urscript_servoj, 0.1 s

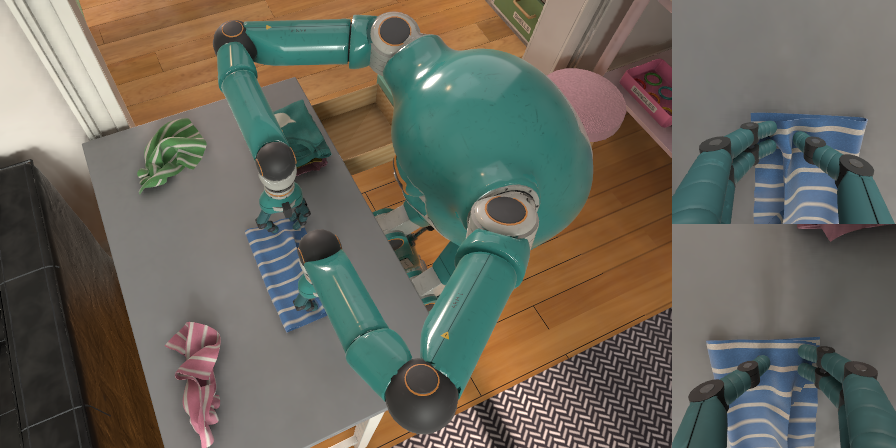R joints 116 50 -77 120 -92 86 91, 415 -45 718, 0 0 -100, -100 -7 0, 30, tips 0 -24 146, 12 23 146, -12 23 147. L joints 124 73 -93 133 -90 74 92, 395 157 717, -1 1 -100, 100 8 0, 17, tips 0 18 145, 12 -16 146, -12 -16 146. Torso joints 276. Base. Camera 516 537 1740, -18 -46 -87, -94 33 2
servoj([2.0162, 0.8805, -1.3497, 2.0910, -1.6138, 1.5090, 1.5893]) # right
rq_move(195) # right
set_thumb([0.000, -0.024, 0.146]) # right
set_index([0.012, 0.023, 0.146]) # right
set_middle([-0.012, 0.023, 0.147]) # right
servoj([2.1603, 1.2744, -1.6197, 2.3257, -1.5710, 1.2948, 1.5994]) # left
rq_move(221) # left
set_thumb([0.000, 0.018, 0.145]) # left
set_index([0.012, -0.016, 0.146]) # left
set_middle([-0.012, -0.016, 0.146]) # left
set_torso([0.276])
set_base([0.000, 0.000, 0.0000])

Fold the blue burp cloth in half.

set_thumb([0.000, -0.025, 0.146]) # right
set_index([0.012, 0.024, 0.147]) # right
set_middle([-0.012, 0.024, 0.147]) # right
servoj([2.1552, 1.2716, -1.6218, 2.3384, -1.5809, 1.2926, 1.6151]) # left
rq_move(177) # left
set_thumb([0.000, 0.029, 0.146]) # left
set_index([0.012, -0.028, 0.146]) # left
set_middle([-0.012, -0.028, 0.147]) # left
